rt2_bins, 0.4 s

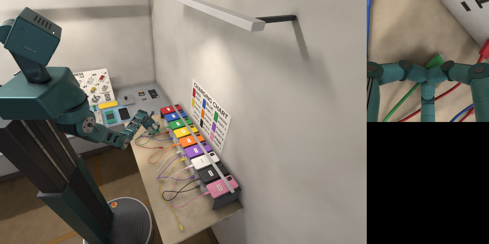R 307 479 18, 47 2 -88, 48 -84 23, 0, tips 0 -9 136, 5 3 134, -9 5 136. Base. Camera 445 -524 1016, 5 74 -67, 100 -4 3

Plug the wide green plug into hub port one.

0 139 141 138 130 117 169 255 128 128 128 128 128 128 128 128 128 128 128 128
